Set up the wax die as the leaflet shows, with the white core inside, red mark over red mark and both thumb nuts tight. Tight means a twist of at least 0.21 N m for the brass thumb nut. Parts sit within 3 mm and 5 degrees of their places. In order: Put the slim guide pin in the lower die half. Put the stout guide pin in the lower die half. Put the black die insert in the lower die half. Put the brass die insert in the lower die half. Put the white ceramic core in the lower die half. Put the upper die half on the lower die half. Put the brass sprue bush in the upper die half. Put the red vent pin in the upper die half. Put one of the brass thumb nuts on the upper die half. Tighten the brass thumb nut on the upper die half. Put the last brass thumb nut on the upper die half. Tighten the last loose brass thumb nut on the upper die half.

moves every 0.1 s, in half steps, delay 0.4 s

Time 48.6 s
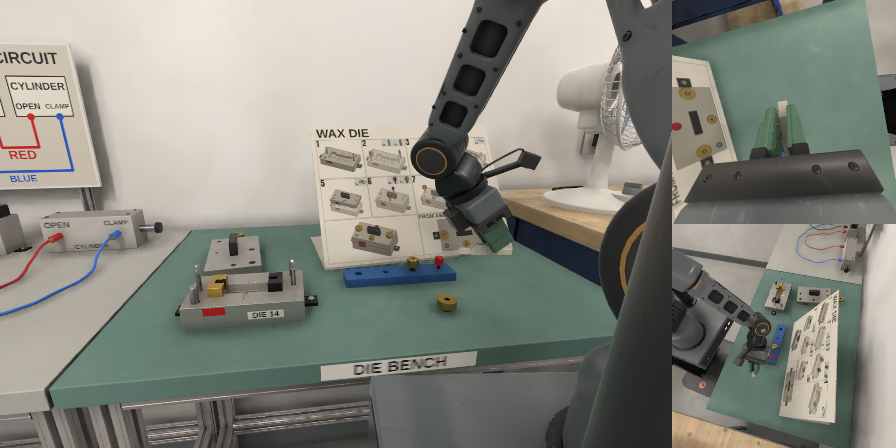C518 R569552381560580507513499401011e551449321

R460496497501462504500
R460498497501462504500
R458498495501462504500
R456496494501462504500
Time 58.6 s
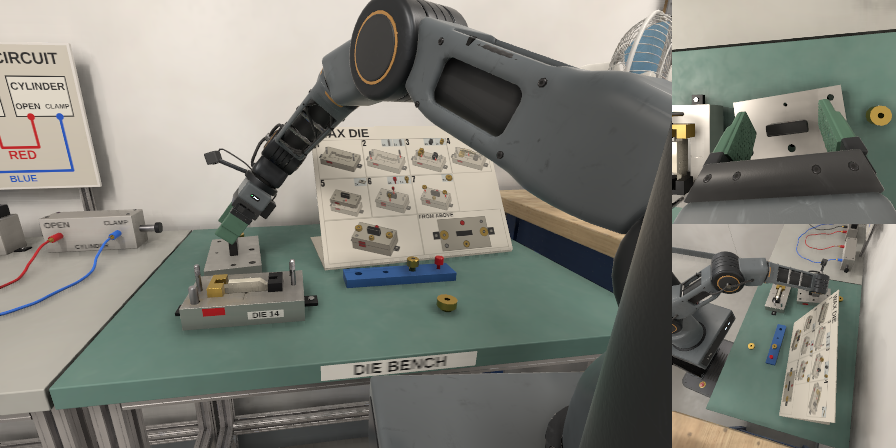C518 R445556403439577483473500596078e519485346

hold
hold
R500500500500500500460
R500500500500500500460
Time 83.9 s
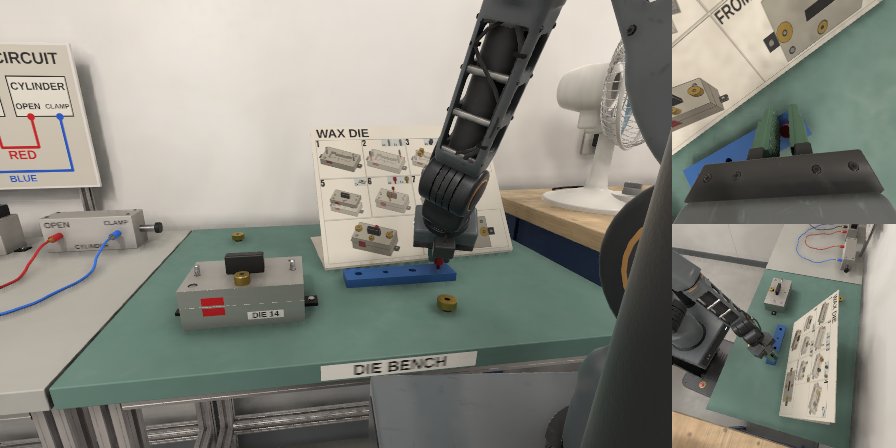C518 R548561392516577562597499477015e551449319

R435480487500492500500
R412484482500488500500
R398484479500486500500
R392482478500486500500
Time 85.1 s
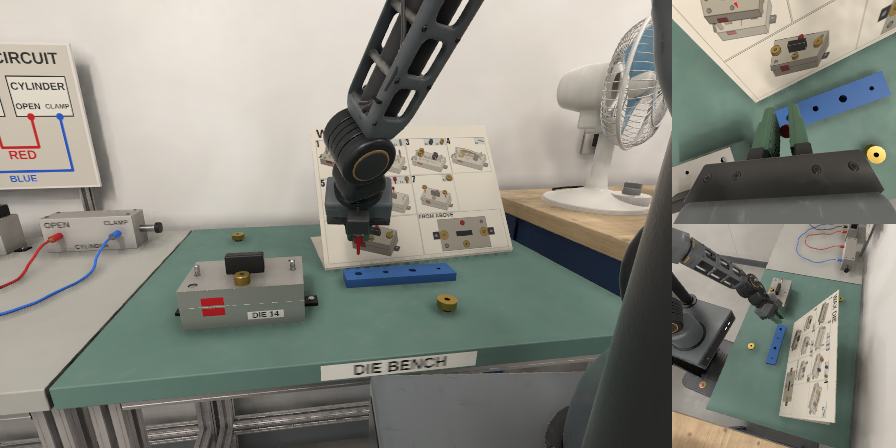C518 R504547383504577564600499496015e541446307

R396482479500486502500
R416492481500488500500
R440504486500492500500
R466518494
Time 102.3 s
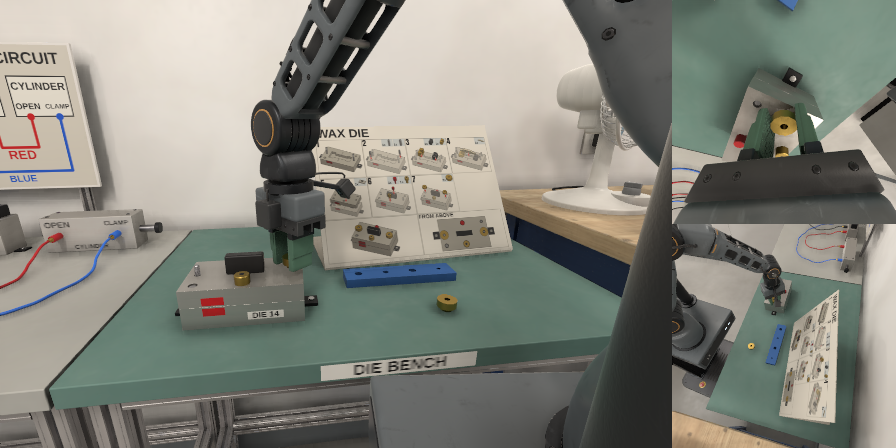C518 R484554364501600500566499425028e531452316

R500500500500610502500
R500500500500612500500
R500500500500612500500
R500500500500610500500
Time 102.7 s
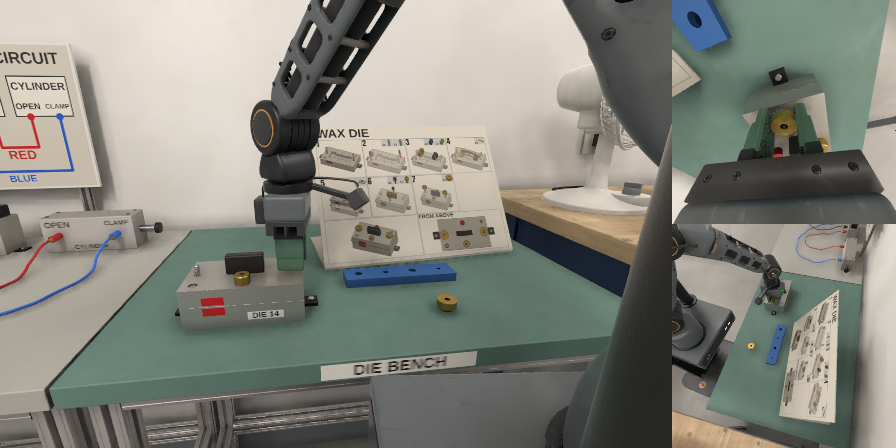C518 R484554364501600500481500402028e531452316

R500500500500610500500
R500500500500610500500
R500500500500612500500
R500500500500612500500
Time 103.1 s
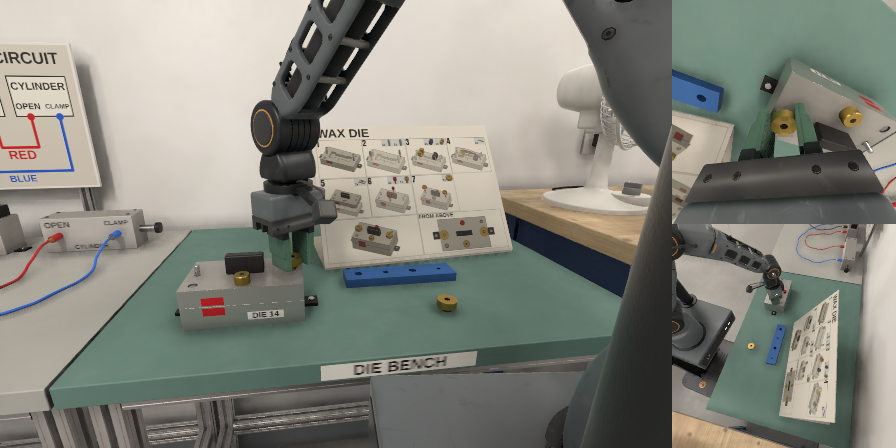C518 R484554364501600500421501438027e531452316

R500500500500610500500
R500500500500610500500
R500500500500610500500
R500500500500612500500
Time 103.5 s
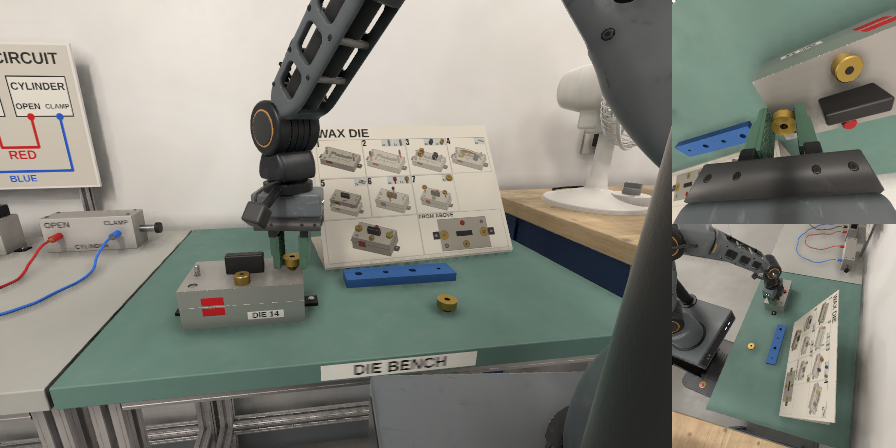C518 R484554364501600499403501524027e531452316

R500500500500610500500
R500500500500610500500
R500500500502612500500
R500500500502612500500
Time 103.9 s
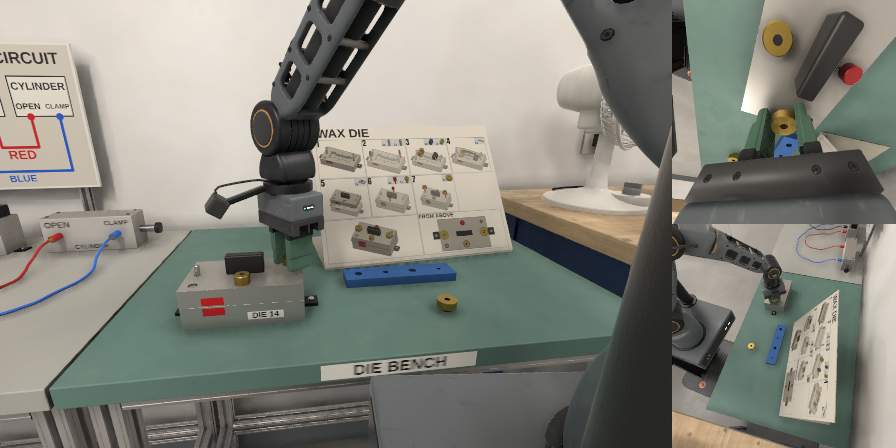C518 R484554364501600499451501587027e531452316

R500500500500604500514
R500498500500566500509
hold
hold
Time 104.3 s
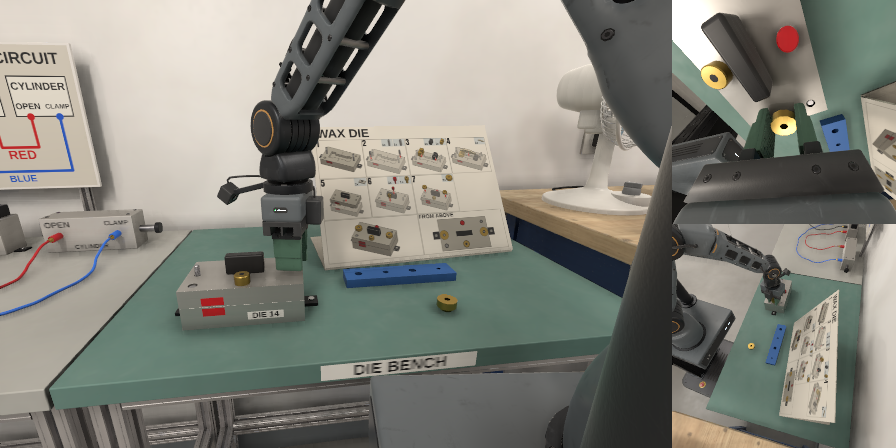C518 R484554364501600499519501598027e531452316

hold
hold
R500500500500494500500
R500500500500456500500
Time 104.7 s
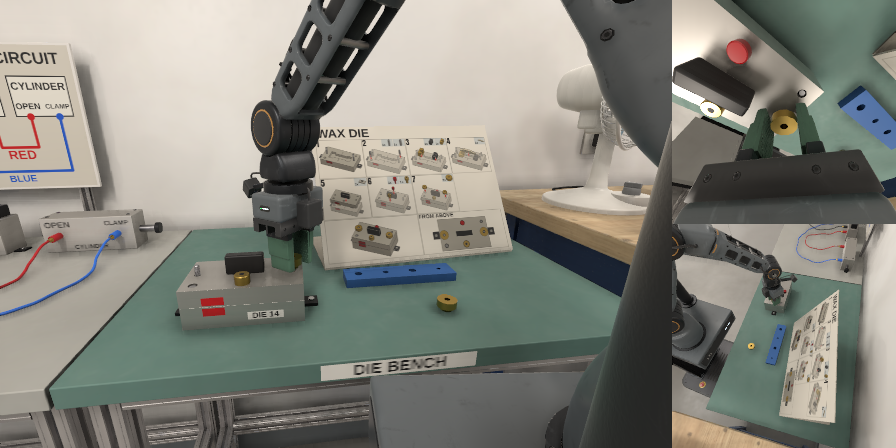C518 R484554364501600499555500583036e531452316

R500500500500416500500
R500500500500396500500
R500500500500394500500
R500500500500394500500
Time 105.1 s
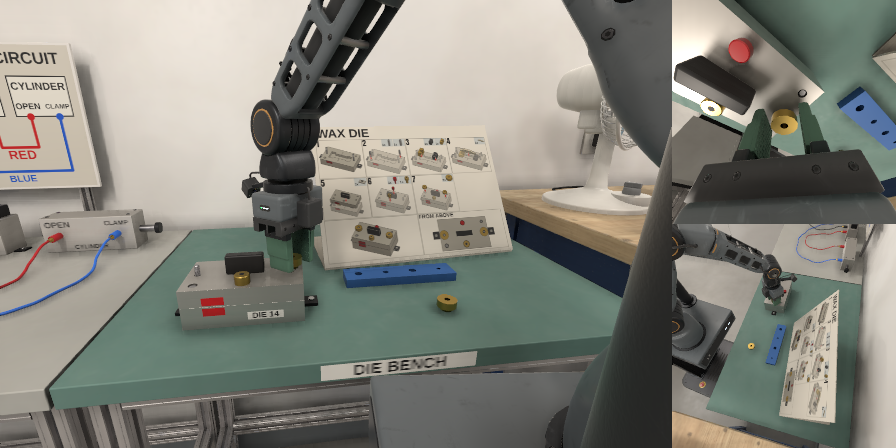C518 R484554364501600499544500590036e531452316

R500500500500392500500
R500500500500392500500
R500500500500392500500
R502500500500392500500
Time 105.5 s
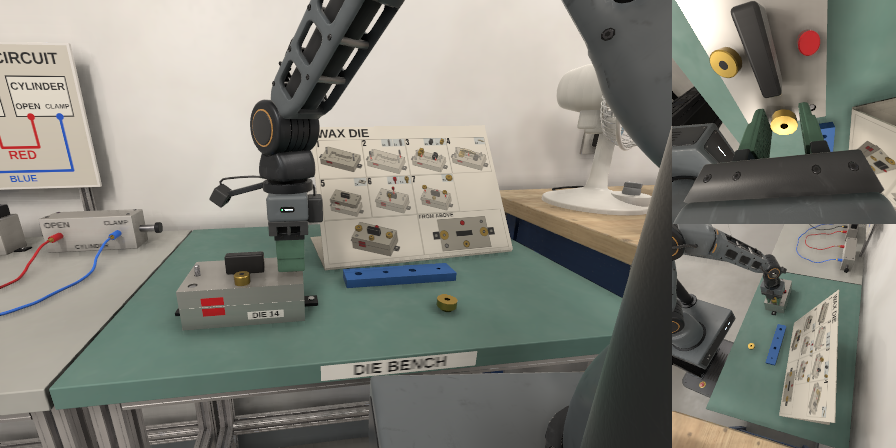C518 R484554364501600499479501598036e531452316

R502500500500394500500
R500500500500394500500
R500500500500392500500
R500500500500392500500
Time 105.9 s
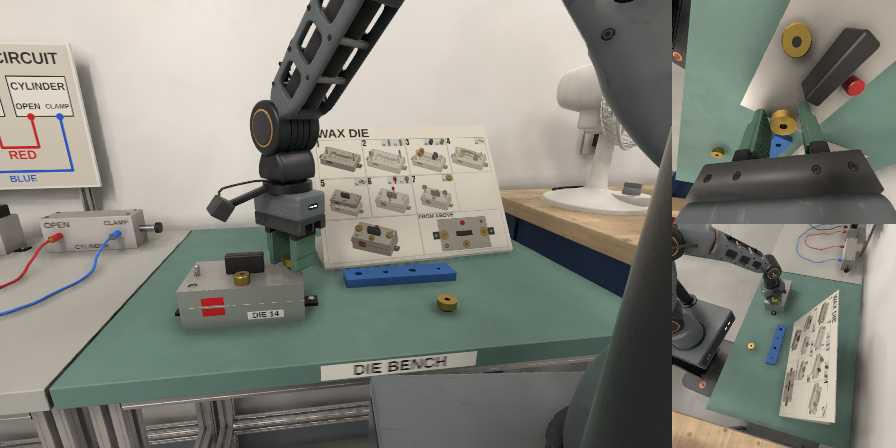C518 R484554364501600500416501554036e531452316

R500500500500394500500
R500500500500392500500
R500500500500392500500
R500498500500392498500
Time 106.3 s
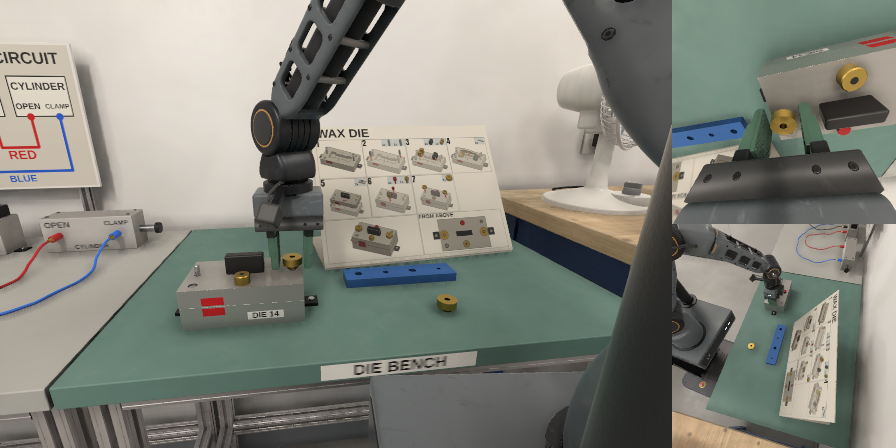C518 R484554364501600500402501479036e531452316

R500498500500392498500
R500500500500392500500
R500500500500394500500
R500500500500394500500
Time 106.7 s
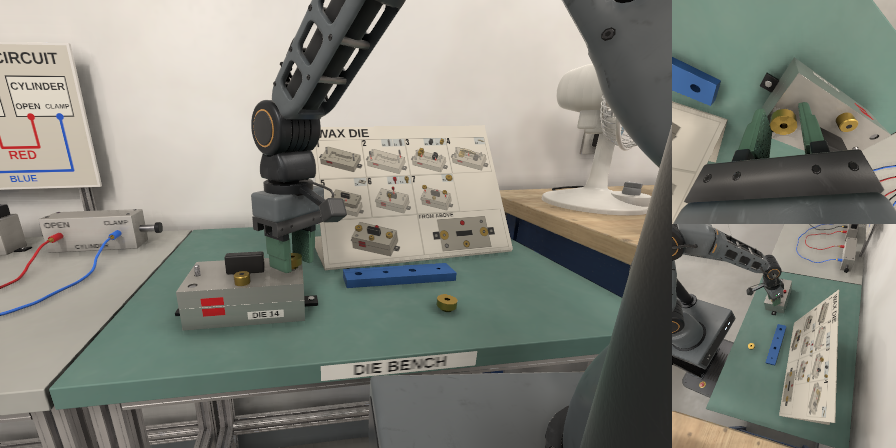C518 R484554364501600500454500411036e531452316

R500500500500392500500
R502500500500392500500
R502500500500392500500
R500500500500394500500
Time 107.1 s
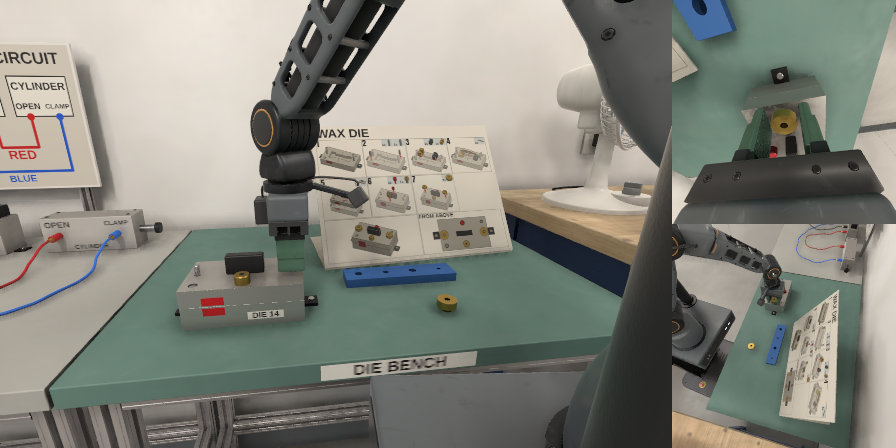C518 R484554364501600500521499402036e531452316

R500500500500394500500
R500500500500392500500
R500498500500400500500
R500498500500436500500
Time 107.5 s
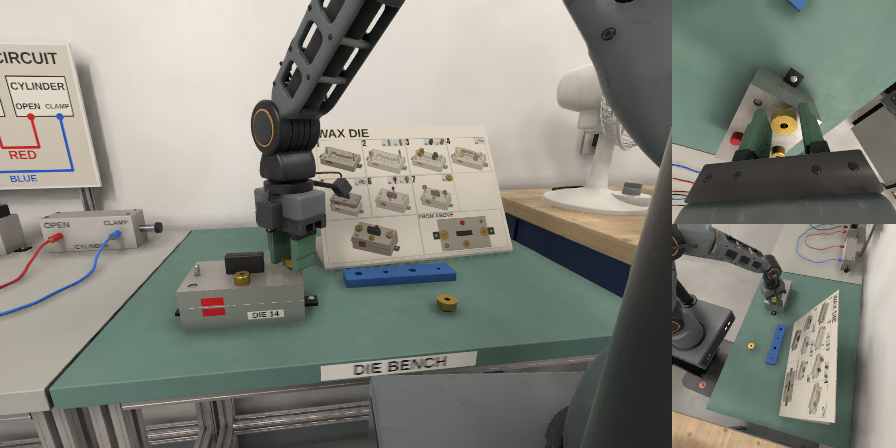C518 R484554364501600499589499454036e531452316

R500500500500476500500
hold
R500500500500500500464
hold
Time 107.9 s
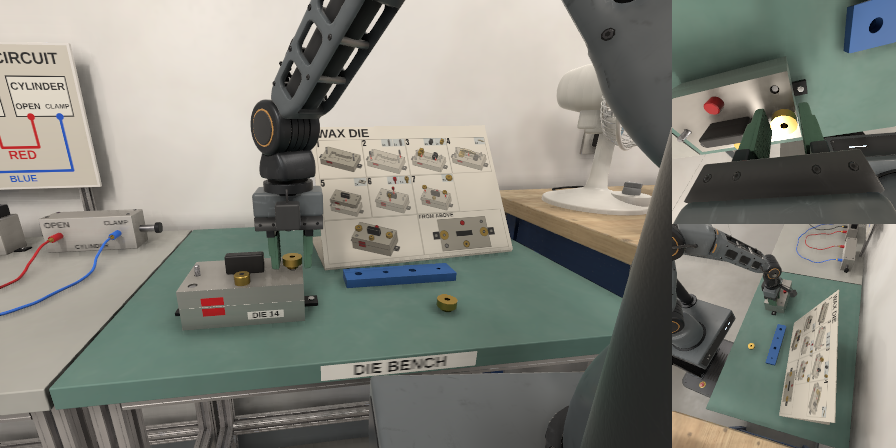C518 R484554364501600499599499515036e531452316

hold
hold
hold
hold
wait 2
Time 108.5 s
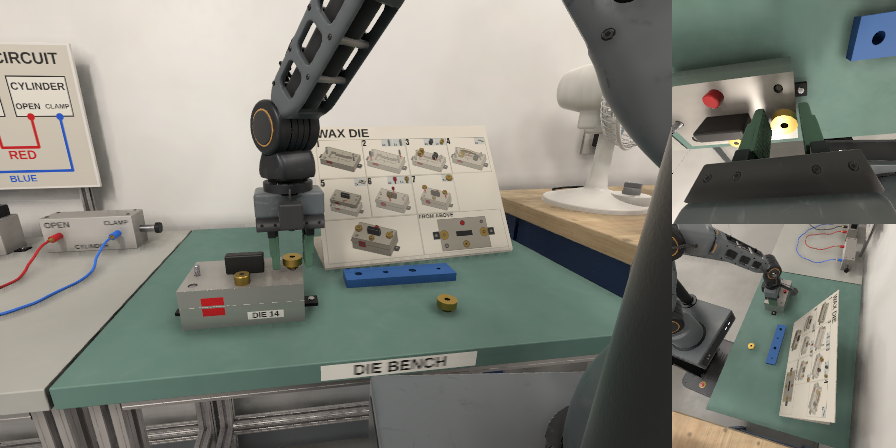C518 R484554364501600499598499520036e531452316

R500500500500544500500
R500500500500588500500
R500500500500606500500
R500500500500606500500
R500500500500608500500
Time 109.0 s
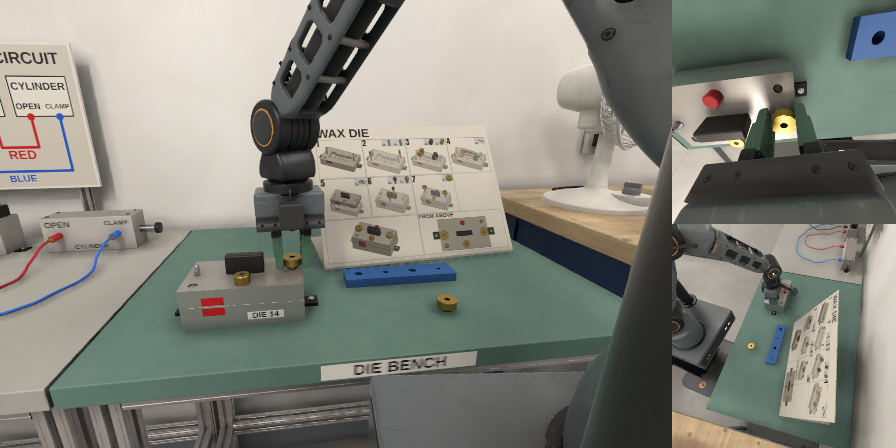C518 R484554364501600499598499520027e531452316

R500500500500608500500
R500500500500608500500
R500500500500608500500
R500500500500608500500
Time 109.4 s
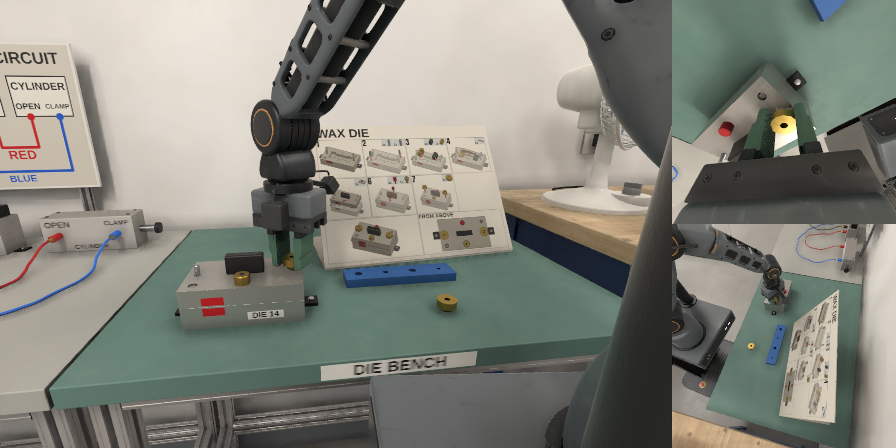C518 R484554364501600499588499453027e531452316

R500500500500606500500
R500500500500606500500
R500500500500608500500
R500500500500608500500
